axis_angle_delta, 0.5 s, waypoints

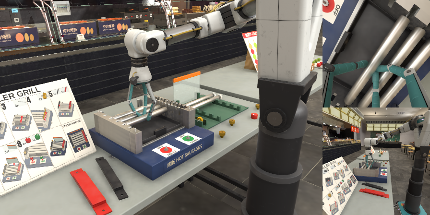R 538 -117 888, 0 -3 -100, 100 -9 0, 14, tips 0 -28 199, 3 4 199, -8 3 198. Base. Camera -140 641 1326, 57 -73 -37, -80 -61 -2

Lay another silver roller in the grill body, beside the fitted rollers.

position: -0.8 0.1 0.0; rotation: 0.20 0.26 -0.95 0.2; gripper: 2.5; thumb: 0.0 -0.6 0.0; index: 0.9 0.4 0.0; middle: -0.9 0.5 0.0
base: 0.0 0.0 0.0
